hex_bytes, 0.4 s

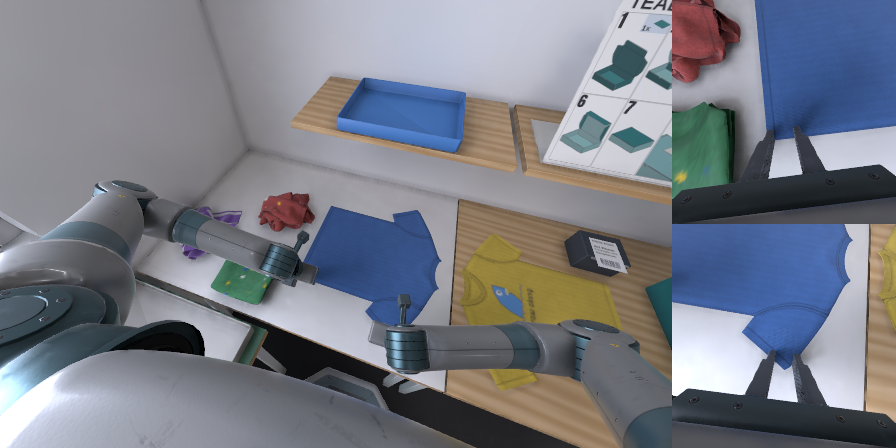R 156 735 180, 11 94 33, 95 0 -32, 32. L -100 735 357, 11 94 33, 95 0 -32, 36. Base. Head 18 52. Camera 1533, 0 79 61, 100 0 0

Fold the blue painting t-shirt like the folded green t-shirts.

852807842800800800C0984C7FE844800800800B8E800800800800800
